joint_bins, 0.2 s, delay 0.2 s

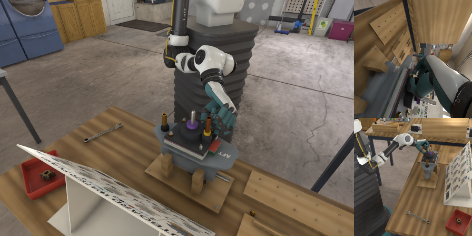R joints -2 9 111 -14 -57 -33, 468 -356 199, 28 -66 -70, 92 39 0, 3, tips 18 33 106, 18 58 108, 7 43 74, -10 40 66, -21 39 60. Torso joints 450. Base. Camera 780 -631 562, -70 38 -61, 47 88 1

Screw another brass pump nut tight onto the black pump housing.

156 117 86 79 88 190 0 128 129 127 128 127 128 128 128 126 128 128 127 128 128 126 128 128 128 128
